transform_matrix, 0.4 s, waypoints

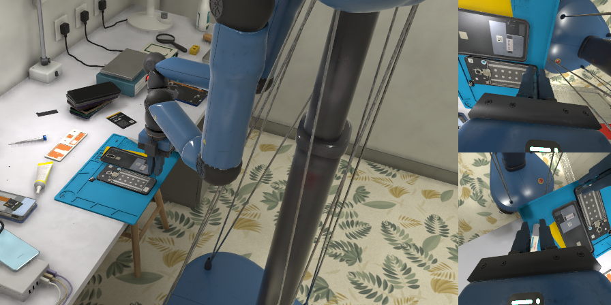R 349 -146 57, -34 33 -88, 25 93 26, 22. L 312 6 48, 0 0 -100, -100 3 0, 13. Base. Camera -130 1092 989, 17 -79 -59, -94 -30 13
right matrix: -0.907 0.252 -0.339 0.349 0.134 0.933 0.335 -0.146 0.400 0.258 -0.879 0.057; gripper: 0.022
left matrix: -0.035 -0.999 0.001 0.312 -0.999 0.035 0.004 0.006 -0.004 -0.001 -1.000 0.048; gripper: 0.013
base: 0.000 0.000 0.000

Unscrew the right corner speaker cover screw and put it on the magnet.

right matrix: -0.906 0.252 -0.339 0.349 0.134 0.933 0.335 -0.146 0.400 0.258 -0.879 0.057
left matrix: -0.805 -0.594 0.004 0.312 -0.594 0.805 0.001 0.006 -0.003 -0.002 -1.000 0.047
